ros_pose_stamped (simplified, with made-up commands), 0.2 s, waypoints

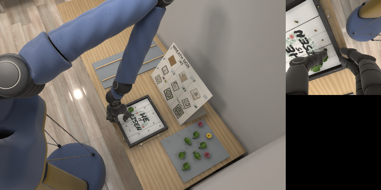R 159 -503 60, 1 0 -100, 8 100 0, 35, tips 0 -29 177, 15 28 178, -15 28 178. Base. Camera -342 -615 1187, 50 -3 -87, -9 -100 -2
pose: {position: {x: 0.1588, y: -0.5034, z: 0.0596}, orientation: {x: 0.042, y: 0.999, z: 0.001, w: 0.003}}
gripper: {position: 0.0349}
thumb: {thumb_x: 0.0000, thumb_y: -0.0293, thumb_z: 0.1767}
index: {index_x: 0.0152, index_y: 0.0281, index_z: 0.1783}
middle: {middle_x: -0.0152, middle_y: 0.0280, middle_z: 0.1780}
base: {forward: 0.0000, left: 0.0000, turn_left: 0.000}

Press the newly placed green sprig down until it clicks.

pose: {position: {x: 0.1578, y: -0.5026, z: 0.0526}, orientation: {x: 0.042, y: 0.999, z: 0.002, w: 0.002}}
gripper: {position: 0.0350}
thumb: {thumb_x: 0.0000, thumb_y: -0.0291, thumb_z: 0.1767}
index: {index_x: 0.0152, index_y: 0.0282, index_z: 0.1782}
middle: {middle_x: -0.0152, middle_y: 0.0277, middle_z: 0.1779}
